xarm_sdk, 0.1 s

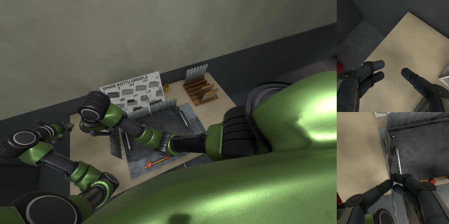R 367 176 308, 0 -6 -100, -9 -99 6, 0, tips 0 -8 144, 12 6 146, -12 6 146. L 482 415 257, 32 30 -90, 57 -82 -7, 30, tips 0 24 145, 12 -23 147, -12 -22 147. Base. Camera 93 -22 845, 44 -19 -88, -39 -92 0
right.set_servo_cartesian([367.1, 175.9, 308.0, 176.6, -0.2, -4.9])
right.set_gripper_position(0)
right.move_thumb(0.0, -8.3, 143.5)
right.move_index(11.5, 6.4, 145.6)
right.move_middle(-11.5, 6.3, 146.0)
left.set_servo_cartesian([481.8, 414.8, 257.3, -175.2, -25.7, 32.6])
left.set_gripper_position(199)
left.move_thumb(0.0, 23.9, 145.4)
left.move_index(11.5, -23.1, 146.8)
left.move_middle(-11.5, -22.5, 146.7)
base.move(0.0, 0.0, 0.0)

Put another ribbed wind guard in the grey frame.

right.set_servo_cartesian([362.2, 188.4, 243.2, 176.0, 0.3, -0.5])
right.move_thumb(0.0, 14.8, 130.5)
right.move_index(11.5, -12.8, 134.6)
right.move_middle(-11.5, -15.6, 134.1)
left.set_servo_cartesian([481.7, 414.4, 257.3, -175.2, -25.8, 32.6])
left.move_thumb(0.0, 23.4, 145.9)
left.move_index(11.5, -23.2, 146.8)
left.move_middle(-11.5, -22.5, 146.3)
base.move(0.0, 0.1, 0.0)
